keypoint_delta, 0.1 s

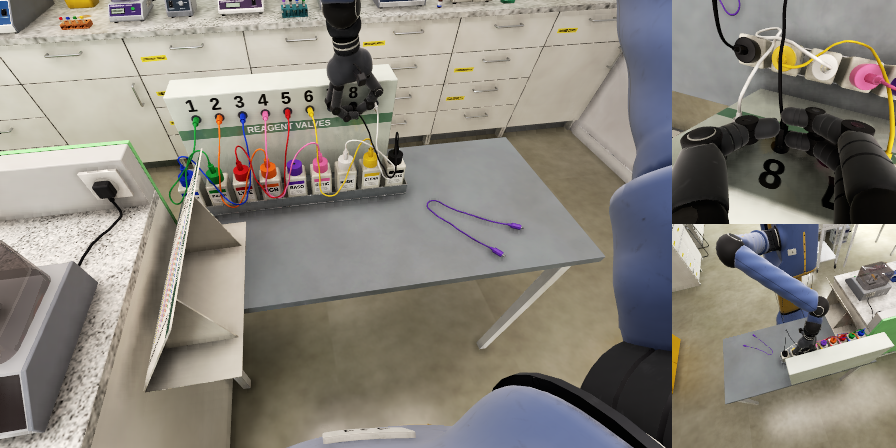R 53 477 788, 16 98 11, -94 19 -28, 3, tips 0 -16 159, 15 6 160, -15 12 159. Base. Camera 1506, 0 77 64, 100 0 0

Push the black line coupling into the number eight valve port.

R496499507498501492506499496t500517489i500485491m500486493 B500500500
